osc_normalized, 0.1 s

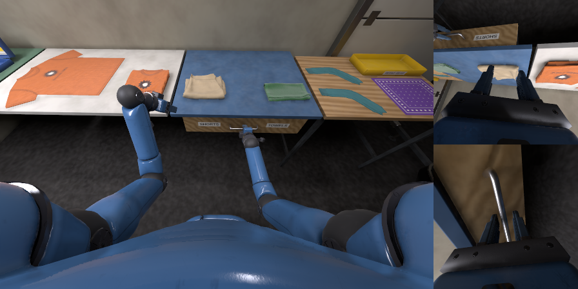R 704 -182 697, 87 -1 -50, -50 1 -87, 31. L 613 226 968, 60 -23 -77, 36 93 0, 50. Base. Head 0 57. Camera 100 0 1448, 54 0 -84, 0 -100 0

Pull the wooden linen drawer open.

[0.002, 0.000, 0.004, 0.000, 0.000, 0.000, 1.00, 0.000, 0.000, 0.000, 0.000, 0.000, 0.000, -0.07, 0.000, 0.000, 0.000, 0.000, 0.000]
